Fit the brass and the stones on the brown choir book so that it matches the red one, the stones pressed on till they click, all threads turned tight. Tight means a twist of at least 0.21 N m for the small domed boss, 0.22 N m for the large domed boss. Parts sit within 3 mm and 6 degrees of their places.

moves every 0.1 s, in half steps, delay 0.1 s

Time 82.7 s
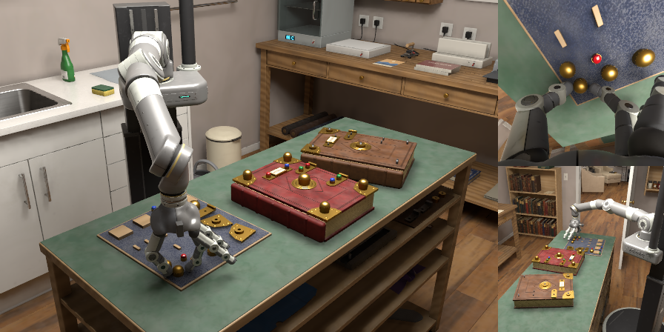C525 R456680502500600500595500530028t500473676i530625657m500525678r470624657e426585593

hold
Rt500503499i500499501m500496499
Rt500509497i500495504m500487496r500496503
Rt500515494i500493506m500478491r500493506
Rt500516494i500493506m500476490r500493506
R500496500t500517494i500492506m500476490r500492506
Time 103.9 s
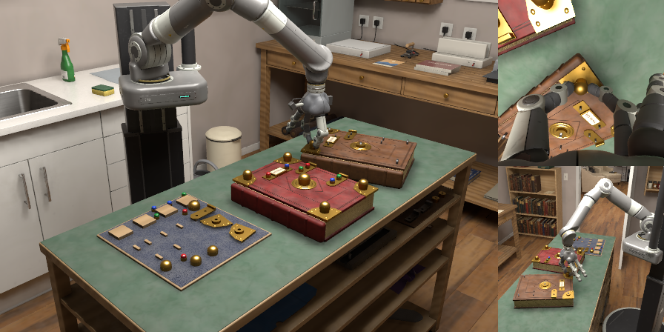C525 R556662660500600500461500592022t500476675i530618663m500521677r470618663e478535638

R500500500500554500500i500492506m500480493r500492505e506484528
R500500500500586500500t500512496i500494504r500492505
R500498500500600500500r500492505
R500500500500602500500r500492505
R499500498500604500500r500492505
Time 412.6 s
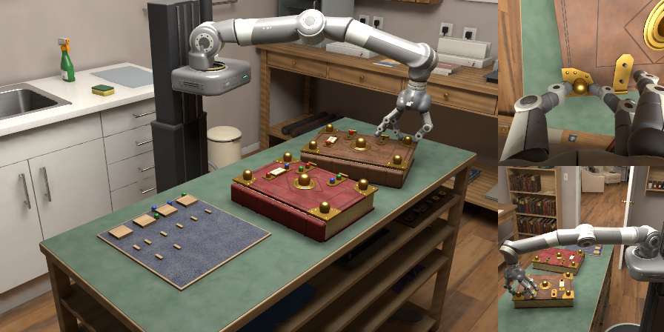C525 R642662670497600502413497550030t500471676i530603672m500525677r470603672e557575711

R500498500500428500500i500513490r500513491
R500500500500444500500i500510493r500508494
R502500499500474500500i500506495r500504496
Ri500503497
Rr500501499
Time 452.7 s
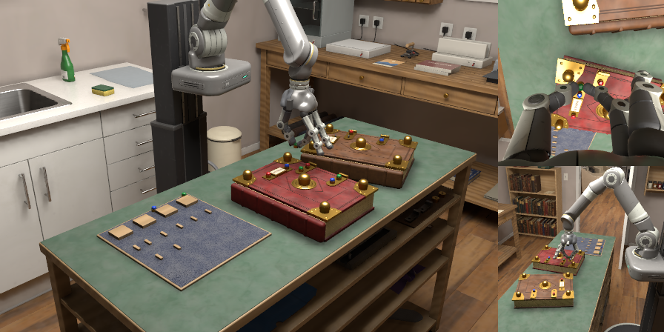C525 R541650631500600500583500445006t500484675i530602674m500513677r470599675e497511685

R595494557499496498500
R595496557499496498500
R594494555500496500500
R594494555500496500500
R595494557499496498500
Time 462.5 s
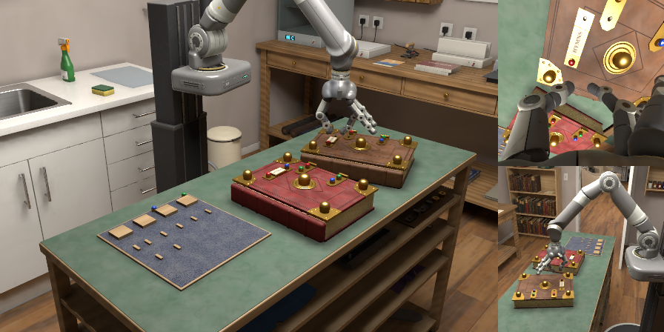C525 R573650657501600500599499485023t500476676i530625657m500522678r470620661e509514692

R399506456501484502500
R399508456499484503500r500503497
R400508453498482501500r500503497
R398508454501482502500r500503497
R398506454501484502500r500503497
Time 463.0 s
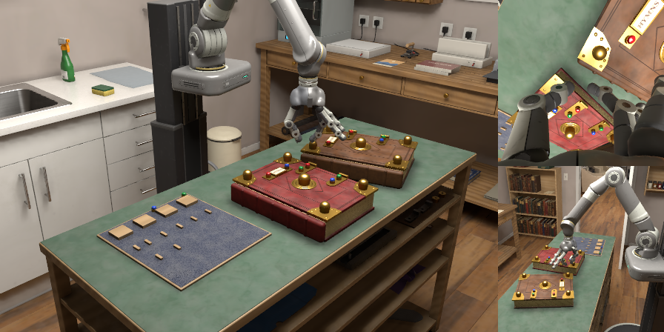C525 R545653644501600500600499503023t500476676i530625657m500522678r470618663e495509687

R400508453500484500500
R401508455500482500500
R399508456501482502500
R400506453499482503500r500506495
R400506453498484501500
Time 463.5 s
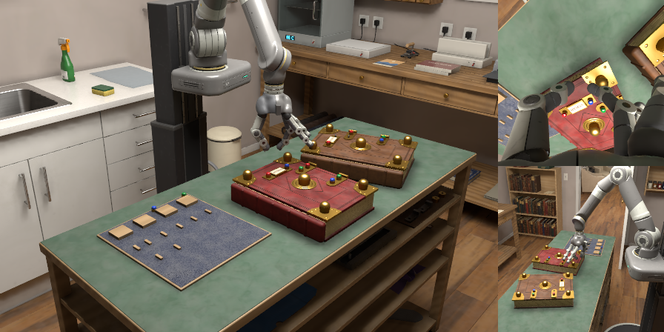C525 R517655631501600500598499520023t500476676i530625657m500522678r470615665e481508681

R401508455500484500500
R399508456501482502500r500505496
R400508453499482503500r500505496
R400506453498484501500r500505496
R399508456500484500500r500504496
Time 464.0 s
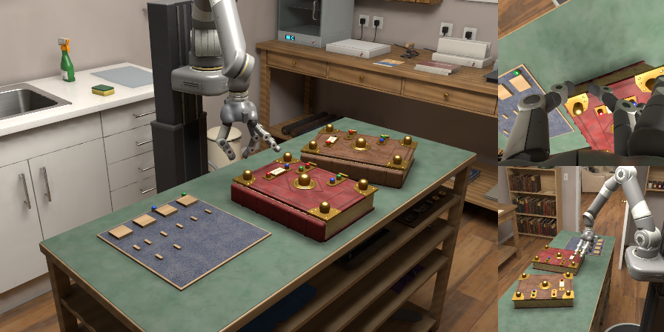C525 R489657619500600500593500536023t500476676i530625657m500522678r470620661e467510676

R400508453500482500500
R401514455500482500500
R402520457498484501500
R411532460499486503500
R426546465499486503500
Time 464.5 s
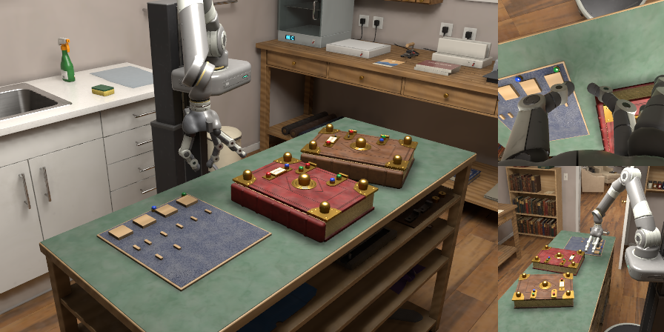C525 R462660606501600500586499551023t500476676i530625657m500522678r470624657e451516669

R449552476498490501500
R472546487
R490532495
R498514501
hold
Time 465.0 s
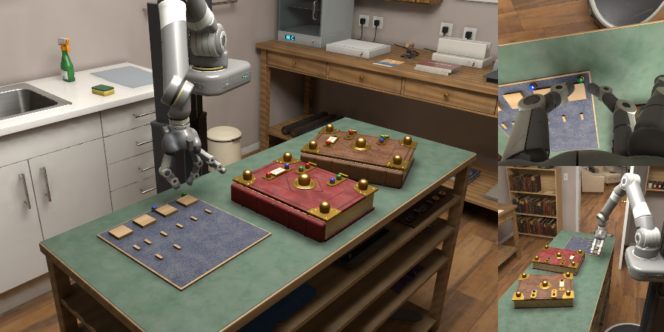C525 R449672601500600500582500557023t500476676i530625657m500522678r470624657e444525661

R501498502500500500500
hold
hold
hold
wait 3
R503514501
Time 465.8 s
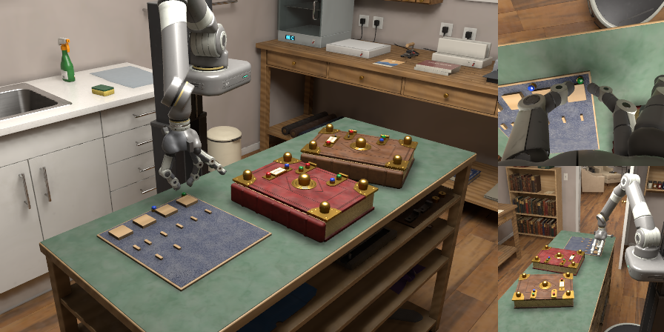C525 R449672601500600500582500557023t500476676i530625657m500522678r470624657e444525661

R503528501501498502500
R500532500
R500526500500500500500
R500516500
R500510500
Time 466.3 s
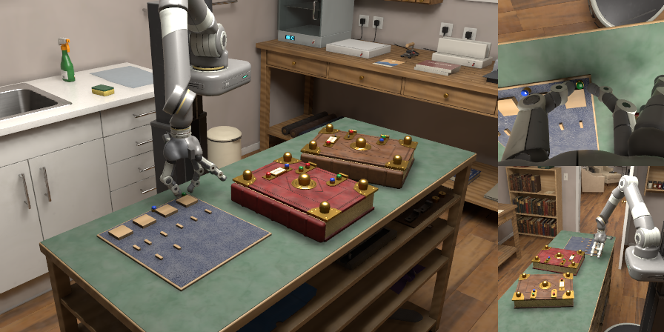C525 R450678601500600501582500558023t500476676i530625657m500522678r470624657e444529658

R500506500
hold
hold
Rt500504500m500496500
Rt500505500m500495500
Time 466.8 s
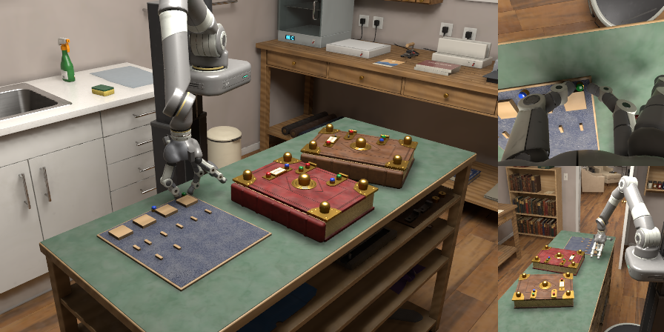C525 R450680601500600500582500558022t500476676i530625657m500522678r470624657e444530657

Rt500505500m500495500
Rt500505500m500495500
Rt500505500m500495500
Rt500505500m500495500
Rt500503499i500499501m500494498r500499501
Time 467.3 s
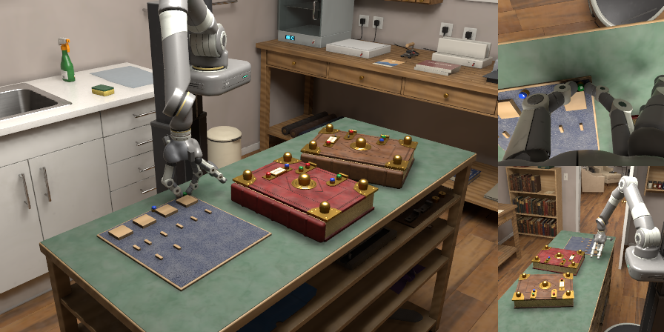C525 R449680601500600500582500558010t500482676i530625657m500516679r470624657e444530657

Rt500504498i500496504m500492496r500496504
R500498500t500506497i500494505m500490496r500494505
R500490500t500507498r500494505
R501478502m500493498
R503464503t500507498i500496503m500492497r500496503
R511450507i500495504m500490496r500495503
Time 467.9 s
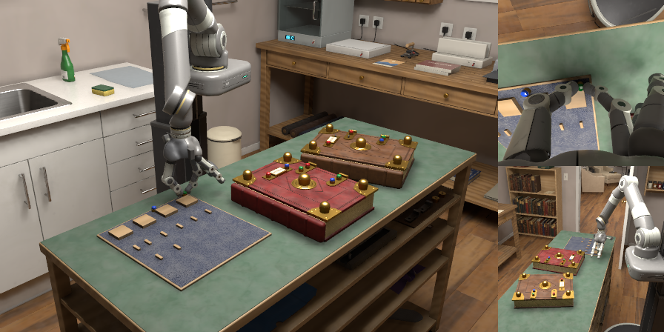C525 R450677601500600500582500558007t500483676i530618662m500514678r470618662e444528659

R526440514500502500500t500507497i500494504m500488496r500495504
R543438525t500508497i500495504m500487495r500496503
R562446537500504500500t500509497i500496503m500486495r500496503
R576456547t500510496i500496503m500485494
R587470552502504499500t500511496i500497501r500496502
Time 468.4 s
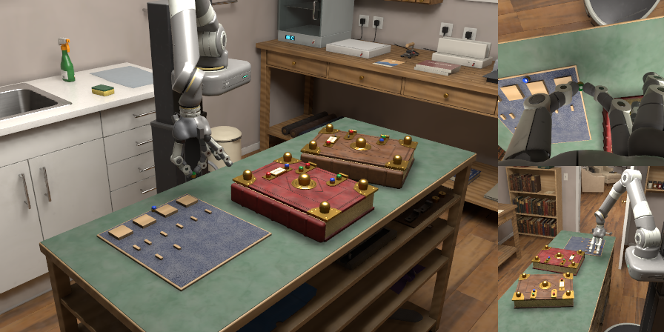C525 R459662606500600499583500556006t500484676i530612667m500513678r470612667e450517669

R591482552502506499500t500511495i500498501m500483493r500496502
R591488552502506499500t500512495i500497502m500482492r500496503
R590490555502504499500i500496503m500481492r500496502
R590490555502504499500t500513495i500495503m500480491r500496502
R590492555500504500500t500514494m500479490r500496502
